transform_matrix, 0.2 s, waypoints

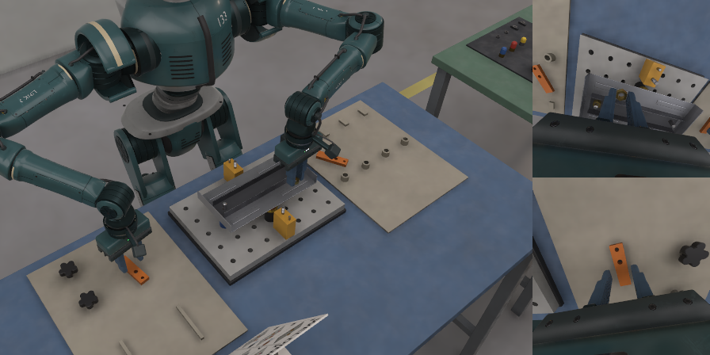R 352 -367 897, 0 1 -100, 17 -99 -1, 35. L 446 35 999, -1 -1 -100, 8 -100 1, 19. Base. Camera 1122 -622 1971, -53 45 -72, 62 78 3
right matrix: 0.986 0.166 -0.002 0.352 0.166 -0.986 0.007 -0.367 -0.001 -0.007 -1.000 0.897; gripper: 0.035
left matrix: 0.997 0.081 -0.005 0.446 0.081 -0.997 -0.007 0.035 -0.006 0.006 -1.000 0.999; gripper: 0.019
base: 0.000 0.000 0.000

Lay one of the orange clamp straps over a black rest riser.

right matrix: 0.987 0.160 0.000 0.351 0.160 -0.987 0.004 -0.367 0.000 -0.004 -1.000 0.898
left matrix: 0.997 0.074 -0.006 0.411 0.074 -0.997 -0.011 -0.068 -0.007 0.011 -1.000 1.000; gripper: 0.000
